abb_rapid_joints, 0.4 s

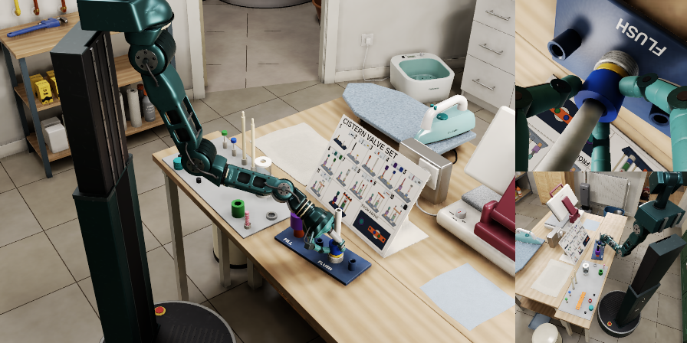R joints 1 12 65 -47 -25 -94, 592 -14 70, 49 17 -86, -68 68 -26, 41, tips 0 -29 152, 24 14 151, -25 15 153. Torso joints 836. Base. Camera 620 -1556 1431, -14 80 -58, 99 16 -1
MoveAbsJ [0.6,11.9,64.5,-47.1,-24.6,-94.3], vmax, fine, tool0;
g_MoveTo 41.1;
Set_thumb [0.0,-29.4,152.4];
Set_index [24.3,14.0,151.0];
Set_middle [-25.1,14.5,152.5];
Set_torso [836.0];
Set_base [0.0,0.0,0.0];

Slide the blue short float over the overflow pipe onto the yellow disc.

MoveAbsJ [0.6,11.9,64.3,-47.4,-24.6,-94.0], vmax, fine, tool0;
g_MoveTo 41.0;
Set_thumb [0.0,-30.5,152.4];
Set_index [25.4,14.1,151.1];
Set_middle [-26.1,14.5,152.5];
